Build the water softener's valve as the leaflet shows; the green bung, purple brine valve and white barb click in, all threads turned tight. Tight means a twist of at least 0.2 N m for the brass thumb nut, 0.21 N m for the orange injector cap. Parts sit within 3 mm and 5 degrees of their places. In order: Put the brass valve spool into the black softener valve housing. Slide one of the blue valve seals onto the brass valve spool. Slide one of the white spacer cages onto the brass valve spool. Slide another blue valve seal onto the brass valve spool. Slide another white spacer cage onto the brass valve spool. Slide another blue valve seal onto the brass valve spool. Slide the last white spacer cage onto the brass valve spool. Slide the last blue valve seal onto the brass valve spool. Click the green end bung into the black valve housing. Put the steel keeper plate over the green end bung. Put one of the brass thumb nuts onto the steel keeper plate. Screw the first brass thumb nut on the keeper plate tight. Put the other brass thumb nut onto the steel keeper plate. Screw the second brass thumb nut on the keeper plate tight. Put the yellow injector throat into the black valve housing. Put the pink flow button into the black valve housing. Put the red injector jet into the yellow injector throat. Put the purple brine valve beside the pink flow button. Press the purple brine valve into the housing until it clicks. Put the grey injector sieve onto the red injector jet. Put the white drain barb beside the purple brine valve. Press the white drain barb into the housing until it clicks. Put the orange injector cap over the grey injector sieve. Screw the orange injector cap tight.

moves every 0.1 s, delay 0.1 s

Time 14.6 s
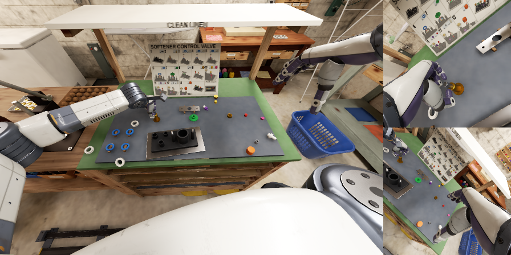C552 R565550315500600500469500595096t515488623i521606624m504606625r487607622l472604602e638538254 L452622367500600500505500400014t517474606i518433608m506457574r490460566l479461559e394565284 E482553

L500500500
hold
Lt500495500i500505500
hold
Li500505500
Li500505500
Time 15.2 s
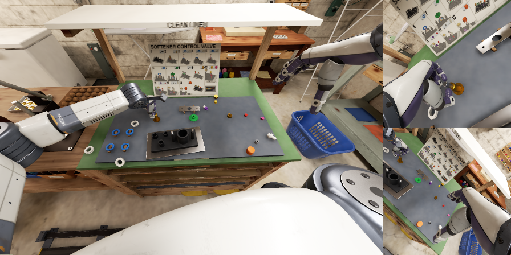C552 R565550315500600500469500595096t515488623i521606624m504606625r487607622l472604602e638538254 L452622367500600500504500400009t517470606i518436608m506457574r490460566l479461559e394566284 E482553

Lt500499500i500505500
Lt500502500i501505500
Lt500504500i501505500
Li501505500
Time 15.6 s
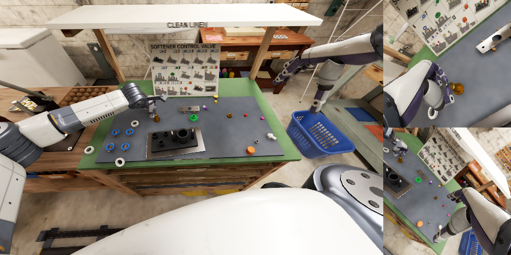C552 R565550315500600500469500595096t515488623i521606624m504606625r487607622l472604602e638538254 L452622367500600500504500400005t517469606i518441608m506457574r490460566l479461559e394566284 E482553

Li500506500
Lt500499500i500501499
Lt501495499i501503498m500500499r500500499
Lt501491497i501506496m500500497r500500497l500499498
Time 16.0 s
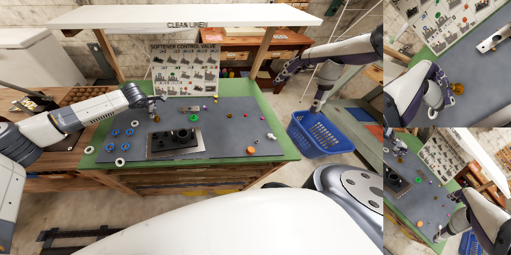C552 R565550315500600500469500595096t515488623i521606624m504606625r487607622l472604602e638538254 L452622367500600500504500400006t517472606i519446608m506457574r490460566l479461559e394565284 E482553

Lt501489495i502510494l501500497
Lm500500497r500500497l501500497
L500497500t501490496i503513493m500500497r500500497l501500498
L500491500m500500497r500500497l500500498
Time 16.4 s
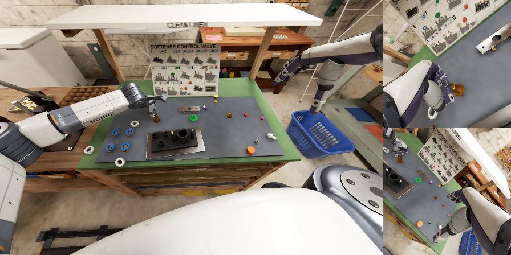C552 R565550315500600500469500595096t515488623i521606624m504606625r487607622l472604602e638538254 L452622367500600500504500400001t518467606i519445608m506457571r490460563l479461556e394566284 E482553

L502484498t500491495i503513492m500500497r500500497l500500498
L507479493500501500500
L516475485500502500500m500500497r500500497l500499498
L526472476500503500500e501484503
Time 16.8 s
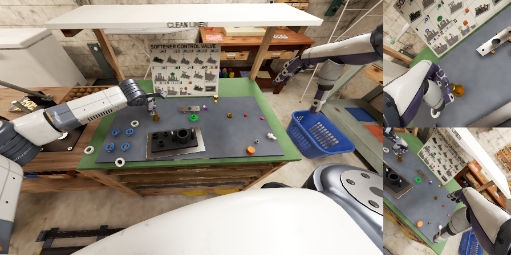C552 R565550315500600500469500595096t515488623i521606624m504606625r487607622l472604602e638538254 L453618367500600500504500400001t518467607i519446609m506456568r491460560l479461554e393563284 E482553

L534468468500504500500m500500497l500499498e502482504
L539467463500505500500m500500497r499499498e505482506
L542468461499506500500e510484509
L543470460499506500500e514485511
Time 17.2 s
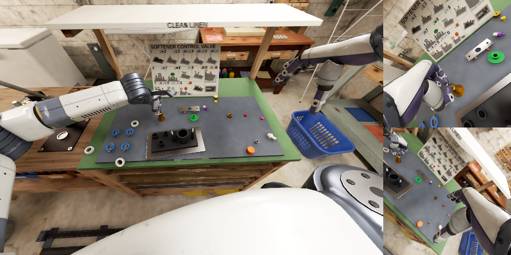C552 R565550315500600500469500595096t515488623i521606624m504606625r487607622l472604602e638538254 L465605355500600501499501400001t518467607i519445609m506456564r490460558l479460552e394557286 E482553

L542475461499506500500m500498499r500498499l500499499e516486512
L539482463500505500500e518488513
L533493468499504500500
L529504473499504500500
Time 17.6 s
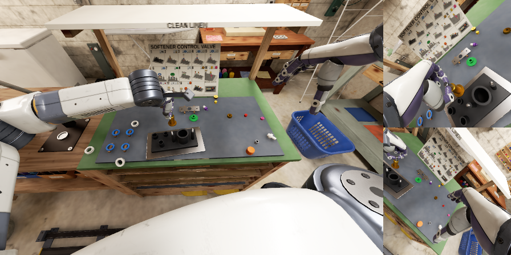C552 R565551315500600500469500595096t515488623i521606624m504606625r487607622l472604602e638538254 L480596341500600500492500400001t518467607i519445609m506455563r490458556l478459551e399552290 E482553

L521511481499503500500
L513514488
L506511494500501500500
hold
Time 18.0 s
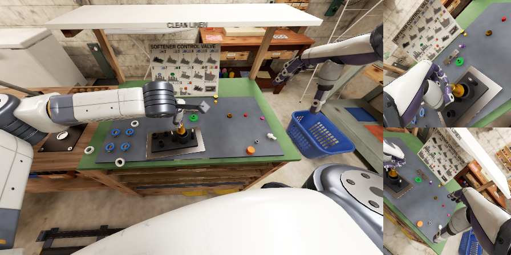C552 R565551315500600500469500595096t515488623i521606624m504606625r487607622l472604602e638538254 L490598331500600500488500401002t518467607i519445609m506455562r490458556l478458551e405553293 E482553

hold
hold
L500501500502500498500
L500503501504500497500
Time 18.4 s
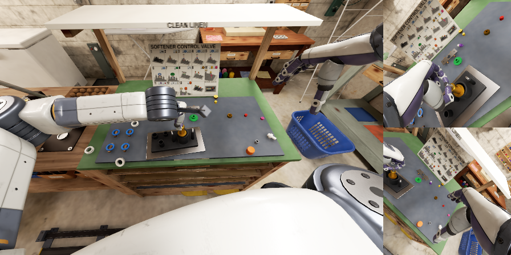C552 R565551315500600500469500595096t515488623i521606624m504606625r487607622l472604602e638538254 L491600331500600500487500401002t518467607i519445609m506455562r490458556l478458551e405554293 E482553

L499505501504500497500
L499507501503500498500
L499513500
L500520500
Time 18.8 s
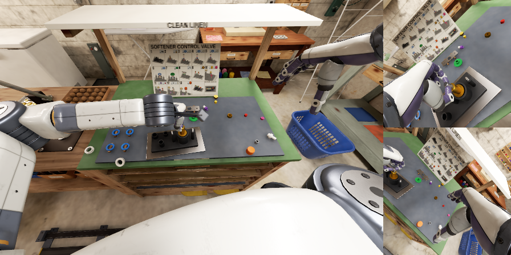C552 R565550315500600500469500595096t515488623i521606624m504606625r487607622l472604602e638538254 L491602331503600505487506401002t518467607i519445609m506455562r490458556l478458551e403557292 E482553

L500526500500500499500t499492495i503513490e499512498
L500528500e500514498
L500523500
L500517500
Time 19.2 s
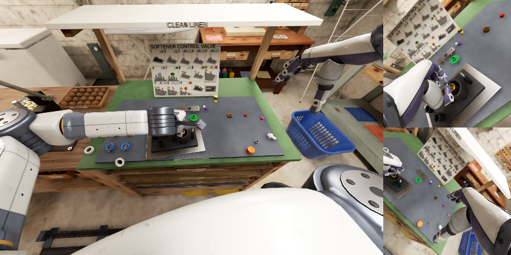C552 R565550315500600500469500595096t515488623i521606624m504606625r487607622l472604602e638538254 L491612331504600505487506401002t517467607i519445609m506455562r490458556l478458551e403561291 E482553

L500508500
hold
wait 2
Lt500496498i501507496
Lt500500501i500501500
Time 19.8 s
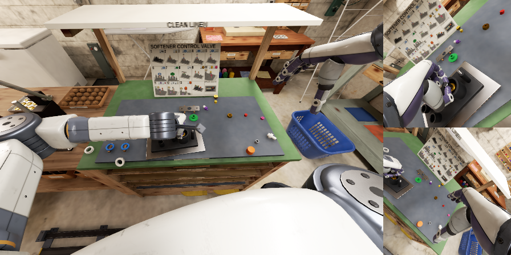C552 R565550315500600500469500595096t515488623i521606624m504606625r487607622l472604602e638538254 L491615331504600505487506401002t517467607i519445609m506455562r490458556l478458551e403564291 E482553

L500499500t500502500i500498500
L500498500t500505501i500496500
L499492500t499511499i499487498m500501503r500501502l500501501
L496485500500501500500t498520502i498477498m500502507r500503503l501503503
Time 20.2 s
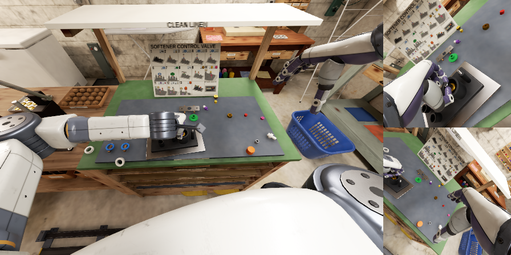C552 R565550315500600500469500595096t515488623i521606624m504606625r487607622l472604602e638538254 L491615331504600505487506401005t517469607i519443609m506455562r490458556l478458551e403564291 E482553

L485482499500504501500t498511499i498482498m500502507r500502506l501502505
L471485498499508501500t499505499i499491499m500501507r500501504
L454492496499513501500t500499498i499499500m500500505r500500503e451487464
L441501495499517500500r500500502l500499503e442489449
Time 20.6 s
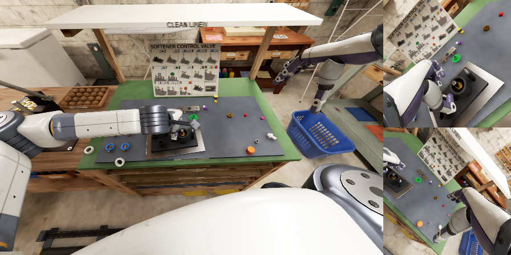C552 R565550315500600500469500595096t515488623i521606624m504606625r487607622l472604602e637538254 L485609331503600505482505402029t515484607i517422607m506457570r490460561l479461555e397560287 E482553

L434508494499520500500m500500502r500500502l500500504e444493440
L432514494499520501500m500500501r500500502l500500503e450493437
L432518494499520501500r500500502
L432520494499520501500r500500502
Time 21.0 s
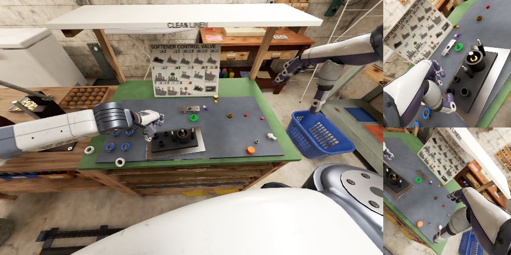C552 R565550315500600500469500595096t515488623i521606624m504606625r487607622l472604602e638538254 L461611329503600503458504409029t516483607i516423608m506457574r490460564l479461559e376557266 E482553

L433521494499520501500
L434522495499520501500
L434524495499520502500
L435525494500520502500
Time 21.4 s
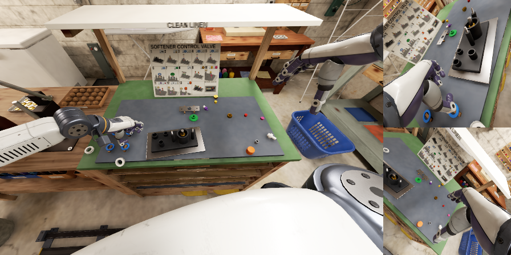C552 R565550315500600500469500595096t515488623i521606624m504606625r487607622l472604602e638538254 L435619326502600501436502423029t516483607i516423608m506457574r490460566l479461559e366556246 E482553

L442524494500518501500
L451521495500515501500
L466515497500511501500
L479510498500507501500
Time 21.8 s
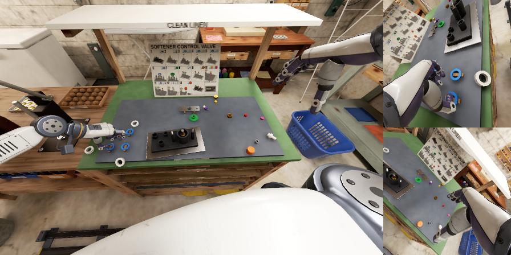C552 R565550315500600500469500595096t515488623i521606624m504606625r487607622l472604602e638538254 L414628324501600500421501439029t516483607i516423608m506457574r490460566l479461559e364561238 E482553

L490506499
hold
hold
hold
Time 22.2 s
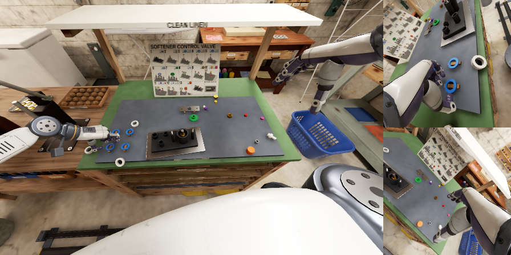C552 R565550315500600500469500595096t515488623i521606624m504606625r487607622l472604602e638538254 L406632324500600500416500446029t516483607i516423608m506457574r490460566l479461559e364562237 E482553

L500505500
L500509500e501501504
L500512500e501501504
L500511501
L500508500
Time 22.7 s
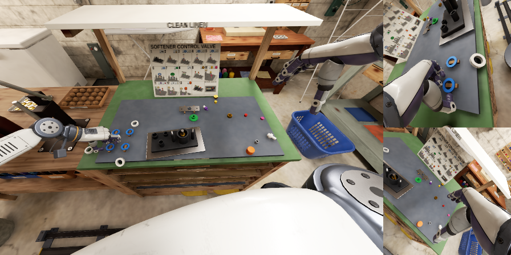C552 R565550315500600500469500595096t515488623i521606624m504606625r487607622l472604602e638538254 L406634324500600500416500446029t516483607i516423608m506457574r490460566l479461559e364562238 E482553

hold
hold
hold
Lt501495500i501505500
hold
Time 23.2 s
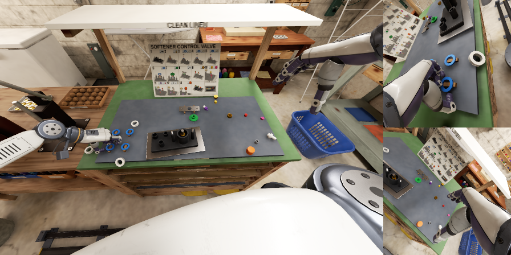C552 R565550315500600500469500595096t515488623i521606624m504606625r487607622l472604602e638538254 L406636324500600500416500446029t516483607i516423608m506457574r490460566l479461559e364563238 E482553

Li501505500
Lt500497500i500505500
Lt500498500i500505500
Lt500501500i500501500
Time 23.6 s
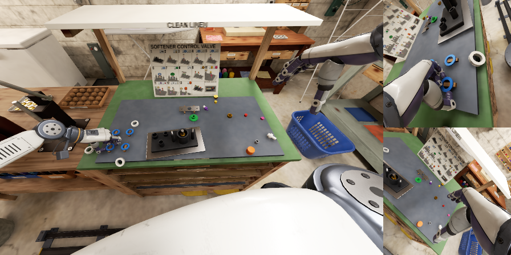C552 R565550315500600500469500595096t515488623i521606624m504606625r487607622l472604602e638538254 L406636324500600500416500446021t516478607i517428608m506457574r490460566l479461559e364563238 E482553

Lt500501499i500501499m500500499
Lt500498499i500503499m500500497r500500497l500500497
L500496500l501500497
L500490500t501496499i501504499m500500497r500500497
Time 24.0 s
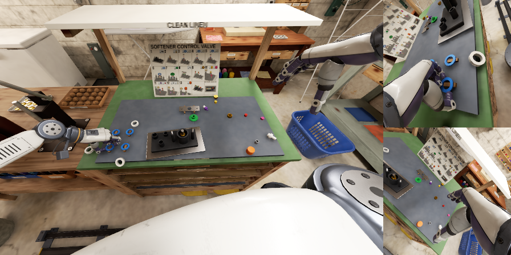C552 R565550315500600500469500595096t515488623i521606624m504606625r487607622l472604602e638538254 L406636324500600500416500446021t516479606i517430607m506457573r490460565l479461559e364563238 E482553

L505483501t501496499i501505499m500500497r500500497l501499498
L514480501m500500497l500500498
L529477503500499500500m500500497r500500497l500500498
L545475504500498500500m500500497l500500498
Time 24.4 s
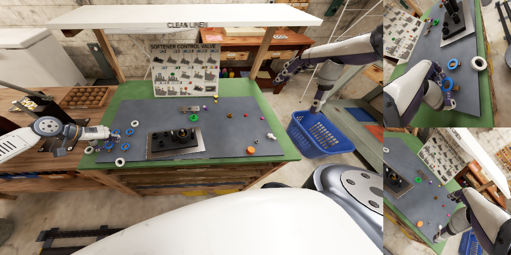C552 R565550315500600500469500595096t515488623i521606624m504606625r487607622l472604602e638538254 L408631324500600500416500446019t517477606i517431608m506457569r490460561l479460555e364561238 E482553

L558472506500497500500e505488522
L564472506500496500500t499497499m500499498r500499499l500499498e507484528
L566472506500496500500
L567474505500496500500
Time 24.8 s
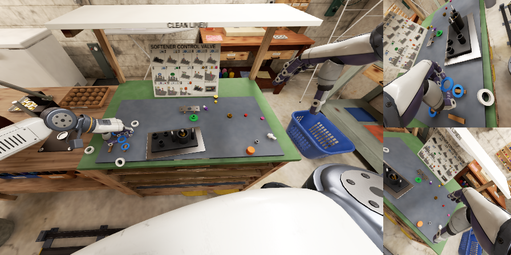C552 R565550315500600500469500595096t515488623i521606624m504606625r487607622l472604602e638538254 L428620326500600500418500442019t517477606i517430608m506456566r490460559l479460553e366557245 E482553

L567475506500496499500m500500499r499499499
L568476506500496499500e524486546
L568480506500496500500e528485547
L569484506500495500500e536486550
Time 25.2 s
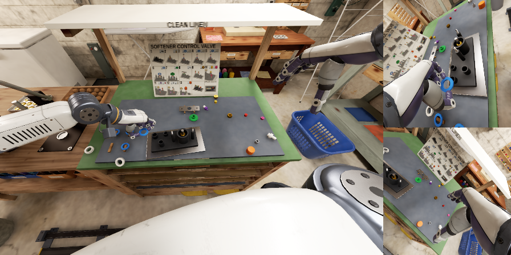C552 R565550315500600500469500595096t515488623i521606624m504606625r487607622l472604602e638538254 L455610328500600500421500438019t517477606i517430608m506456564r490459558l479459552e373552262 E482553

L568492506500495500500
L564500506500496499500
L553509504500497499500
L536515503
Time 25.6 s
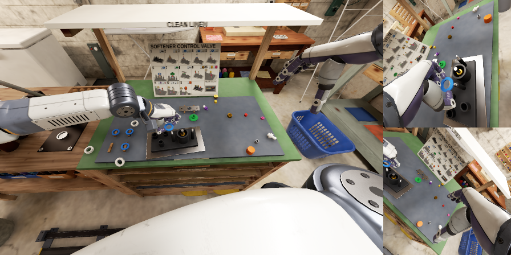C552 R565550315500600500469500595096t515488623i521606624m504606625r487607622l472604602e638538254 L481606330500600500425500434019t517477606i517430608m506456564r490459558l478459552e388548280 E482553

L519518502501498500500
L507520501501499500500
L502516499
L500509499
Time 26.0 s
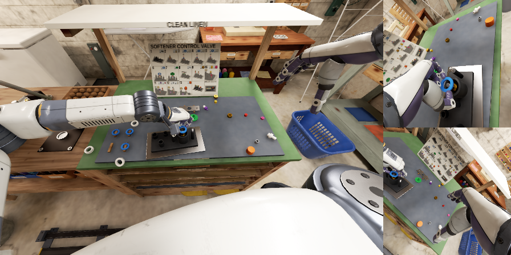C552 R565550315500600500469500595096t515488623i521606624m504606625r487607622l472604602e638538254 L492613331500600500427500432019t516477606i517430608m506456564r490459558l478459552e396553287 E482553

L500503500
hold
hold
L499501500500500498500
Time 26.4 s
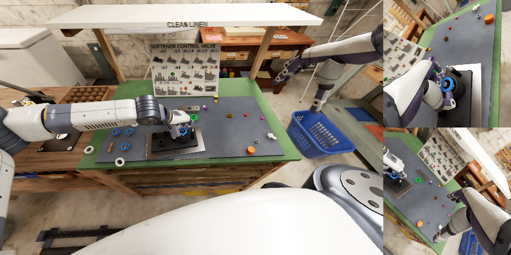C552 R565550315500600500469500595096t515488623i521606624m504606625r487607622l472604602e638538254 L492615331500600500426500432019t516477606i517430608m506456564r490459558l478459552e396554287 E482553

L499503500499500497500
hold
L499501500
hold
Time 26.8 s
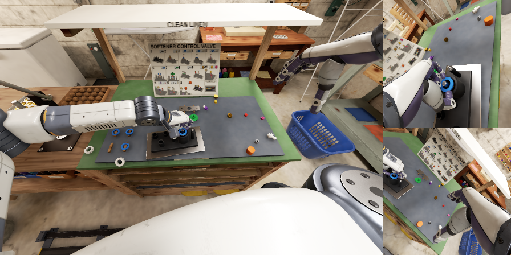C552 R565550315500600500469500595096t515488623i521606624m504606625r487607622l472604602e638538254 L492616331503600499426502432019t516477606i517430608m506456564r490459558l478459552e395556287 E482553

hold
hold
Lt500499500i500503499
Lt500501500i500501500
Lt500502500i500498500
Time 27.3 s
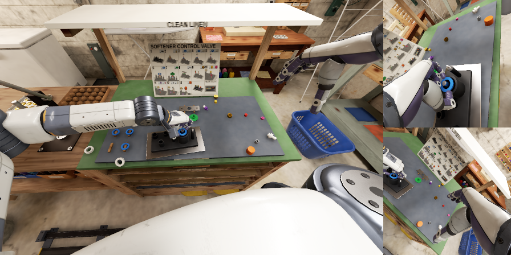C552 R565550315500600500469500595096t515488623i521606624m504606625r487607622l472604602e638538254 L491616331503600499426502432019t517477607i517430608m506456564r490459558l478459552e395556286 E482553

Lt499504500i500496500
Lt497507501i499492500m500500502r500500502l500500502
Lt499506500i499492499m500501506
Lt499504500i499493499m500501507r500501506l500501505
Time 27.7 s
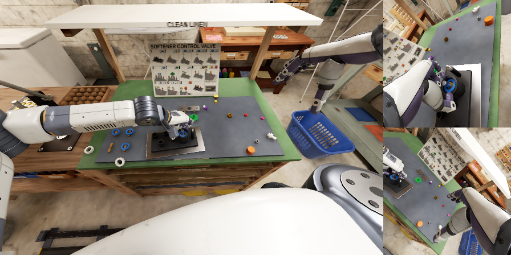C552 R565550315500600500469500595096t515488623i521606624m504606625r487607622l472604602e638538254 L491616331503600499426502432027t515482607i517425608m506456565r490459559l478459553e395556287 E482553

Lt501502500i499498500m500500506
Lt501499499i500501500m500500504r500501505l500500503
Lt501499500r500500502l500500502
Li500502500m500500502r500500502
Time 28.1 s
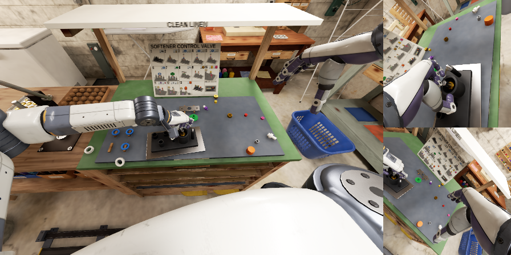C552 R565550315500600500469500595096t515488623i521606624m504606625r487607622l472604602e638538254 L491616331503600499426502432030t516484607i516421607m506457573r490460565l478460558e395556286 E482553

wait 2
L500491500l501501501e499490500
L499482500
L494478500501498500500
L486482498500494500500
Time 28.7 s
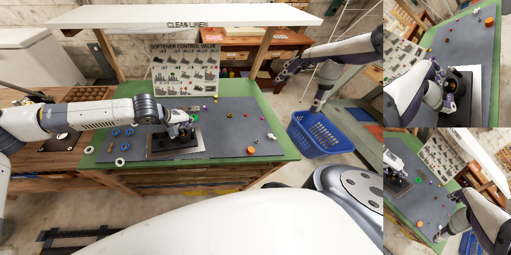C552 R565550315500600500469500595096t515488623i521606624m504606625r487607622l472604602e638538254 L491614331503600499426502432029t516484607i516423607m506457574r490460566l478461559e395553286 E482553

L471487497501488501500
L457492496501483502500
L444499494501478503500
L437505494501475503500e466500463
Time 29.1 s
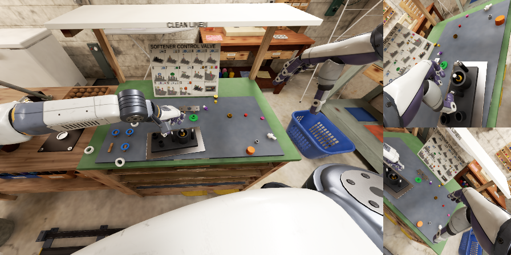C552 R565550315500600500469500595096t515488623i521606624m504606625r487607622l472604602e638538254 L481607330502600501437502423029t516484607i516423607m506457574r490460566l479461560e387550280 E482553

L434510494501474503500e468503461
L435511494501474504500e472504463
L435513494500473504500e477505463
L435514494500473504500e481506465
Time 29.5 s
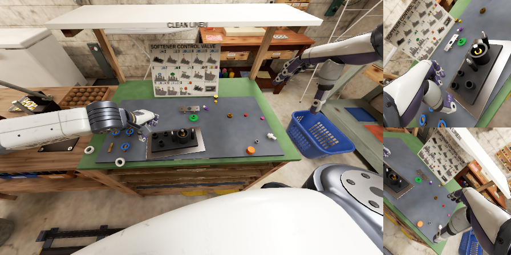C552 R565550315500600500469500595096t515488623i521606624m504606625r487607622l472604602e638538254 L459610328498600502463502407029t516484607i516423607m506457574r490460566l479461560e375551265 E482553

L435516494500474504500e482506465
L435517494500474504500e485506467
L436518494499474504500
L436518495499474504500
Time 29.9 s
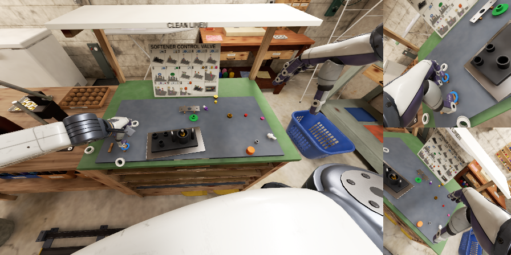C552 R565550315500600500469500595096t515488623i521606624m504606625r487607622l472604602e638538254 L430616325492600501502501400029t516484607i516423607m506457574r490460566l479461560e368553251 E482553

L437520495499475504500
L437520495499475504500e494505480
L437521495498475503500e496503485
L439522495498475503500e498505490
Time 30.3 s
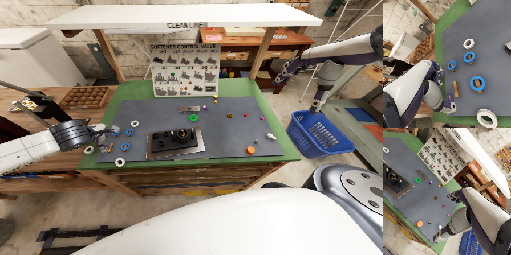C552 R565551315500600500469500595096t515488623i521606624m504606625r487607622l472604602e638538254 L405624323488599496537500407029t516484607i516423607m506457574r490460566l479461560e365556241 E482553

L446522496498478503500e498504493
L456519497499482503500
L470515498499488502500
L483511498499493501500
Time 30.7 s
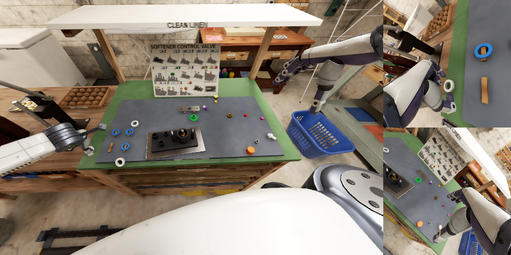C552 R565550315500600500469500595096t515488623i521606624m504606625r487607622l472604602e638538254 L383632321487599490563500422029t516484607i516423607m506457574r490460566l479461560e364558238 E482553

L492506499
hold
L500500500
hold
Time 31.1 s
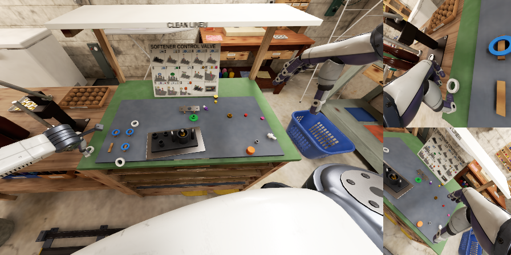C552 R565550315500600500469500595096t515488623i521606624m504606625r487607622l472604602e638538254 L378635321487598488568500426029t516484607i516423607m506457574r490460566l479461560e364559238 E482553

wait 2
L500505500
L501510500
L501513500
L501511500
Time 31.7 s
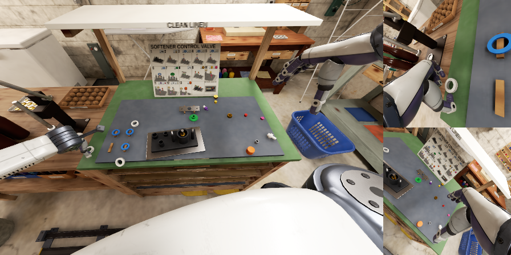C552 R565550315500600500469500595096t515488623i521606624m504606625r487607622l472604602e638538254 L378637321487598488567500426029t516484607i516423607m506457574r490460566l479461560e364560239 E482553

L500507500
hold
hold
Lt501494499i501505500
hold
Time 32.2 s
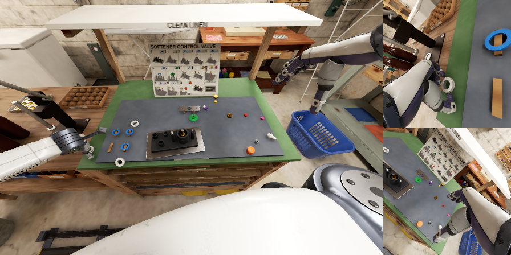C552 R565550315500600500469500595096t515488623i521606624m504606625r487607622l472604602e638538254 L378640321487598488568500426029t516484607i516423607m506457574r490460566l479461560e364561239 E482553

hold
Lt500497500i500505500
hold
Lt500502500i500500501
